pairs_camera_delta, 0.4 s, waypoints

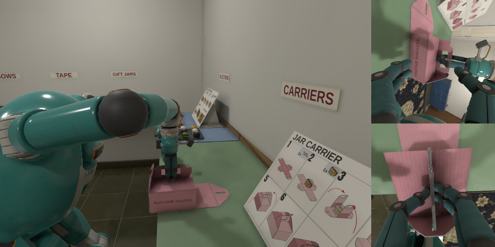R -52 181 769, 1 97 24, 12 24 -96, 4, tips 0 -14 145, 12 7 146, -12 6 147. L -68 118 891, 26 66 -71, 11 -75 -66, 85, tips 0 52 145, 12 -50 147, -12 -51 146. Base. Camera 471, -1 -96 -26

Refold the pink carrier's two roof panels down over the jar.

R: position x=+2 y=-18 z=-4 grip=-4 thumb thumb_x=+0 thumb_y=+16 thumb_z=-7 index index_x=+0 index_y=-11 index_z=-5 middle middle_x=+0 middle_y=-11 middle_z=-6 | L: position x=+77 y=+15 z=+15 rotation rx=+1.8 ry=-2.5 rz=-0.3 grip=+1 thumb thumb_x=+0 thumb_y=+0 thumb_z=+0 index index_x=+0 index_y=+0 index_z=+0 middle middle_x=+0 middle_y=+0 middle_z=+0 | base forward=+0 left=+0 turn_left=+0.0
